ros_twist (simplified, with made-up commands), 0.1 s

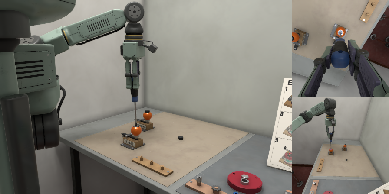R 672 28 249, 0 0 -100, -98 -21 0, 29. Camera -93 -492 409, 83 51 -22, 52 -85 0

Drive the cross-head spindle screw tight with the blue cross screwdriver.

twist: {linear: {x: 0.009, y: -0.001, z: 0.000}, angular: {x: -0.02, y: -0.03, z: -1.90}}
gripper: {position: 0.020}
